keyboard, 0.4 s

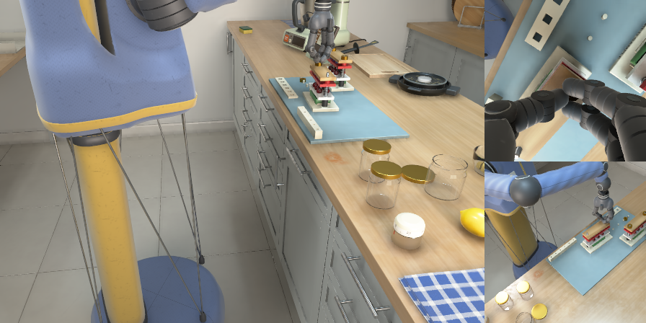R 293 426 1590, 1 100 0, 78 0 62, 0, tips 0 -7 172, 15 6 172, -15 7 174. Base. Camera 1518, 0 48 87, 100 0 0

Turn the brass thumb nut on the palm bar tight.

> r1 z34 thumb 0 -11 3 index 0 14 3 middle 0 16 3
